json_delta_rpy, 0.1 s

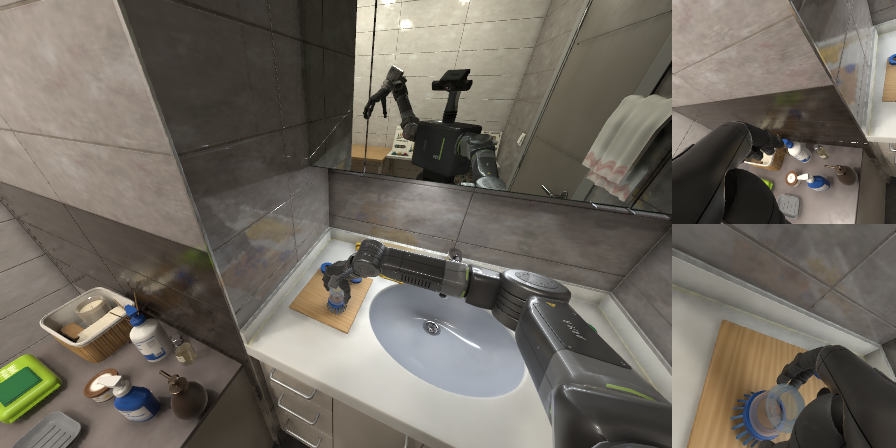R 538 -187 70, -1 -1 -100, 92 39 -1, 58, tips 15 10 124, 23 83 126, 7 83 125, -10 40 65, -22 40 58. L 275 245 479, 0 0 -100, -100 0 0, 96, tips 15 12 123, 21 -106 124, 4 -106 125, -13 -107 122, -28 -104 102. Base. Head -18 31. Camera 80 -29 615, 81 -27 -52, -32 -95 0

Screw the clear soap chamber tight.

{"right": {"position": {"x": 0.4, "y": 1.0, "z": 0.5}, "rotation": {"roll": -0.1, "pitch": 0.0, "yaw": 8.0}}}
